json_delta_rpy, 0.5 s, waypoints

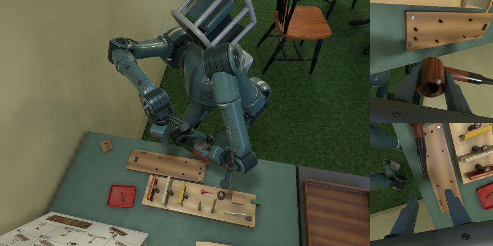R 364 106 246, -2 1 -100, 85 53 -1, 45. L 281 242 149, 9 -60 -80, 42 -70 58, 40. Base. Camera 544 471 962, -31 -43 -85, -76 65 -5

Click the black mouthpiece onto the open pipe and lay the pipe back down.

{"right": {"position": {"x": 23.3, "y": -39.0, "z": 16.1}, "rotation": {"roll": 0.1, "pitch": 0.0, "yaw": 0.8}}, "left": {"position": {"x": -78.2, "y": 126.5, "z": -28.6}, "rotation": {"roll": 15.0, "pitch": 7.8, "yaw": -2.2}, "grip": 0.27}, "base": {"forward": -0.2, "left": -0.1, "turn_left": 0.0}}
